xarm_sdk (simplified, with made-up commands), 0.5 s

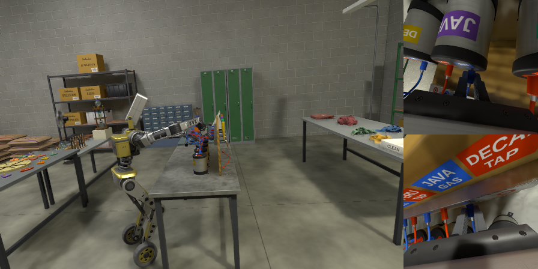R 621 -334 1033, 58 -5 -81, -55 -76 -34, 15. L 629 -136 929, 35 -79 -50, 91 40 0, 15. Base. Camera -506 -1973 1500, 52 83 -21, 83 -55 -7
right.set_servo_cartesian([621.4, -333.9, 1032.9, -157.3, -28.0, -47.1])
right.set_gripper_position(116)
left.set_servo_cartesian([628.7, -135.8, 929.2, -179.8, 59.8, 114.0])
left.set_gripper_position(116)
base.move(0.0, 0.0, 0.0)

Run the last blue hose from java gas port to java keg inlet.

right.set_servo_cartesian([621.5, -333.9, 1031.9, -157.3, -27.9, -47.1])
right.set_gripper_position(232)
left.set_servo_cartesian([628.7, -135.8, 929.1, -179.9, 59.9, 114.0])
left.set_gripper_position(232)
base.move(-0.1, 0.0, 0.0)
